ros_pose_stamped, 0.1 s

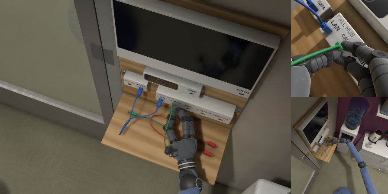R 960 323 157, -10 99 12, 66 -3 75, 0, tips 0 -9 174, 15 12 177, -15 -1 175. Base. Camera 804 -199 1398, 4 43 -90, 100 -8 1
pose: {position: {x: 0.9602, y: 0.3227, z: 0.1572}, orientation: {x: -0.198, y: -0.633, z: -0.688, w: 0.294}}
gripper: {position: 0.0000}
thumb: {thumb_x: 0.0000, thumb_y: -0.0092, thumb_z: 0.1743}
index: {index_x: 0.0152, index_y: 0.0118, index_z: 0.1774}
middle: {middle_x: -0.0152, middle_y: -0.0014, middle_z: 0.1754}
base: {forward: 0.0000, left: 0.0000, turn_left: 0.000}

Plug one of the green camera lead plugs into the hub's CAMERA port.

pose: {position: {x: 0.9594, y: 0.3223, z: 0.1565}, orientation: {x: -0.201, y: -0.634, z: -0.687, w: 0.292}}
thumb: {thumb_x: 0.0000, thumb_y: 0.0091, thumb_z: 0.1647}
index: {index_x: 0.0152, index_y: -0.0066, index_z: 0.1693}
middle: {middle_x: -0.0152, middle_y: -0.0135, middle_z: 0.1690}
base: {forward: 0.0001, left: 0.0002, turn_left: 0.001}
